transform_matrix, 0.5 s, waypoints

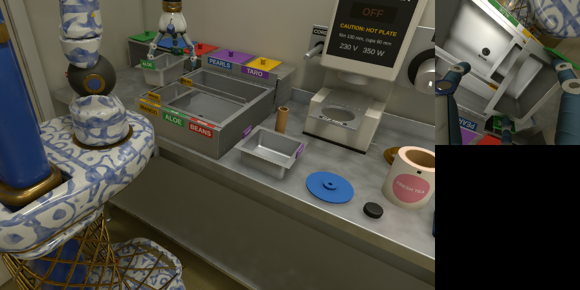R 385 19 1096, -1 0 -100, -13 99 1, 142, tips 0 -76 147, 75 41 144, -76 40 144. Base. Camera -368 -646 1425, 70 44 -56, 56 -83 5
matrix: -0.992 -0.130 -0.007 0.385 -0.130 0.992 0.004 0.019 0.006 0.005 -1.000 1.096; gripper: 0.142; thumb: 0.000 -0.076 0.147; index: 0.075 0.041 0.144; middle: -0.076 0.040 0.144
base: 0.000 0.000 0.000

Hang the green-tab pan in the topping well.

matrix: -1.000 -0.024 0.007 0.383 -0.024 1.000 0.004 -0.096 -0.007 0.004 -1.000 1.093; index: 0.104 0.047 0.124; middle: -0.103 0.045 0.126
